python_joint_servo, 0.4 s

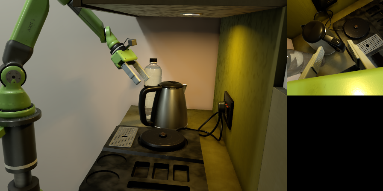R joints -28 19 114 124 -47 120, 454 84 200, 62 -35 -70, -47 -88 2, 70. Camera 401 -932 411, 6 96 -26, 100 -5 2
arm.servo_j([-0.492, 0.338, 1.995, 2.170, -0.816, 2.102])
arm.gripper.move(0.070)

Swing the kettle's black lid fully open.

arm.servo_j([-0.328, 0.283, 1.993, 2.104, -0.428, 1.620])
arm.gripper.move(0.088)
